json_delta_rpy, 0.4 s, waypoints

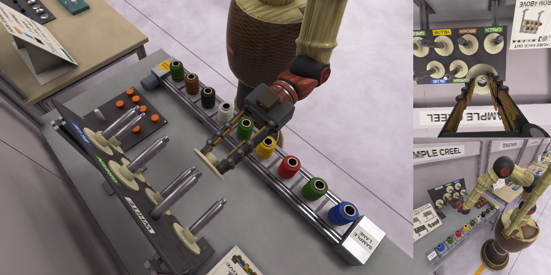R 521 534 383, 93 29 -21, -30 96 0, 36. Base. Camera 617 723 820, -19 -47 -86, -91 41 -2

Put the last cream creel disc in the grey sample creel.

{"arm": {"position": {"x": 89.9, "y": 28.3, "z": -19.8}, "rotation": {"roll": -0.1, "pitch": 0.1, "yaw": 0.1}, "grip": 0.17}, "base": {"forward": 0.0, "left": -0.1, "turn_left": 0.0}}
